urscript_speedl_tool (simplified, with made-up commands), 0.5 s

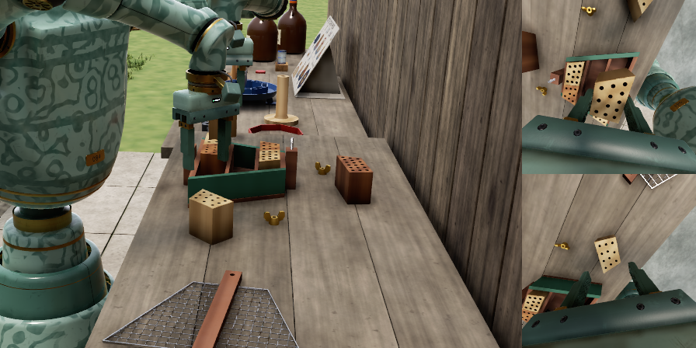R -81 375 1148, 0 100 0, -71 0 -71, 68. L -65 322 1360, 0 100 -1, -100 0 -8, 54. Base. Camera 518, 1 33 94, 100 -4 0

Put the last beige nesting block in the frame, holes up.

right: speedl(in_tool([0.018, 0.003, 0.066, 0.00, 0.00, 0.00]), a=5)
right: rq_move(98)
left: speedl(in_tool([-0.001, 0.000, -0.001, 0.00, 0.00, 0.00]), a=5)
left: rq_move(153)
set_base([0.000, 0.000, 0.000])
